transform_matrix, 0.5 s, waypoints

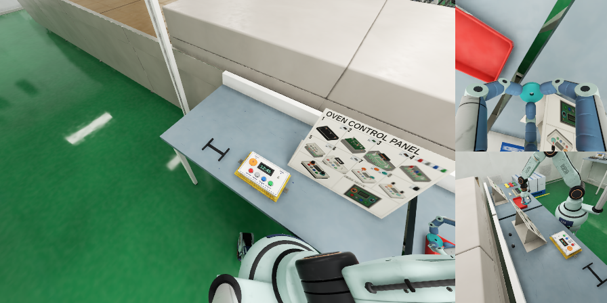R 129 -463 955, 4 4 -100, 46 89 6, 32, tips 0 -24 132, 21 11 133, -21 11 134. Base. Camera 37 218 1536, 51 6 -86, 12 -99 0
matrix: -0.887 0.459 0.042 0.129 0.461 0.886 0.044 -0.463 -0.017 0.059 -0.998 0.955; gripper: 0.032; thumb: 0.000 -0.024 0.132; index: 0.021 0.011 0.133; middle: -0.021 0.011 0.134
base: 0.000 0.000 0.000

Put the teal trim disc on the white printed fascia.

matrix: -0.904 0.425 0.041 0.172 0.427 0.903 0.050 -0.323 -0.016 0.062 -0.998 0.958; gripper: 0.017; thumb: 0.000 -0.020 0.130; index: 0.015 0.009 0.129; middle: -0.014 0.007 0.129
